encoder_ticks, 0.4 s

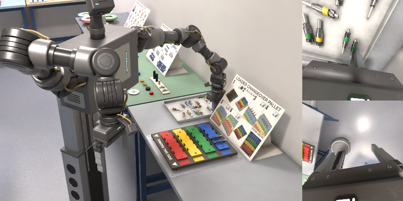R joints -26 135 29 107 -72 36 134, 452 -446 462, 0 0 -100, 0 -100 0, 110. L joints 61 74 -107 71 -45 6 56, 349 668 19, 0 0 -100, 58 82 0, 13. Torso joints 931. Base. Camera 977 -1086 1107, -46 74 -49, 85 52 -1
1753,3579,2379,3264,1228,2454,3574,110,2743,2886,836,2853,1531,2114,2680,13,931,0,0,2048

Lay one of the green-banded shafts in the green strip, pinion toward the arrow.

1755,3577,2379,3265,1227,2454,3574,110,2821,3027,864,3133,1431,1994,2527,7,931,0,0,2048
